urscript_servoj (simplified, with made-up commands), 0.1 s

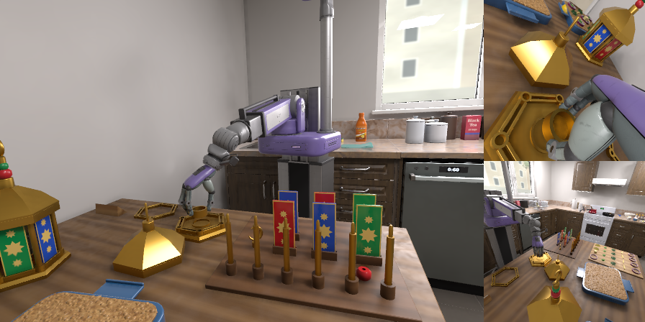R joints -9 80 72 -25 -51 44, 695 58 916, 0 0 -100, 91 -41 0, 43, tips 14 17 122, 21 75 123, 4 76 123, -12 69 119, -28 72 108. Torso joints 711. Base. Camera 1190 643 1200, -76 -62 -19, -62 78 -6
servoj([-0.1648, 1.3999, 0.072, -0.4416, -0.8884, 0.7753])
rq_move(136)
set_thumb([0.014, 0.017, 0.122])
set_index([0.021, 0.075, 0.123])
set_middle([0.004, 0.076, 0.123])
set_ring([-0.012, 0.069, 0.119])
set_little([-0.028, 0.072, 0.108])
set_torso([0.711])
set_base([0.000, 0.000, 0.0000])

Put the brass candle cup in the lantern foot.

servoj([-0.1666, 1.3919, 0.072, -0.4466, -0.8816, 0.7829])
rq_move(177)
set_thumb([0.014, 0.027, 0.121])
set_index([0.021, 0.069, 0.123])
set_middle([0.004, 0.071, 0.122])
set_ring([-0.012, 0.069, 0.120])
